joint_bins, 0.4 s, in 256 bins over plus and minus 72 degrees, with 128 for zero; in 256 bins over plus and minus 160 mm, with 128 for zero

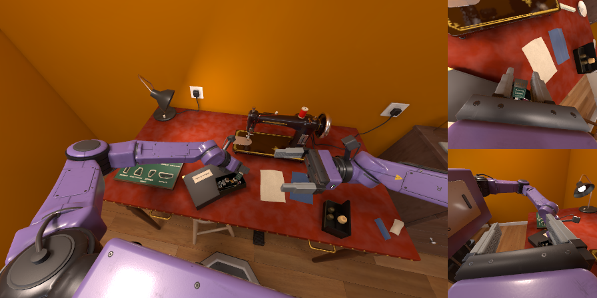R joints 138 54 26 121 49 -68 73, 382 -72 332, -21 97 -7, 98 22 1, 94. L joints 74 47 84 109 59 41 27, 513 37 93, 32 -58 -74, -55 -76 36, 37. Torso joints 733. Base. Camera 124 20 693, 61 16 -78, 26 -97 0

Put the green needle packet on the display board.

128 128 128 128 128 128 128 255 128 128 128 128 128 128 128 85 128 128 128 128
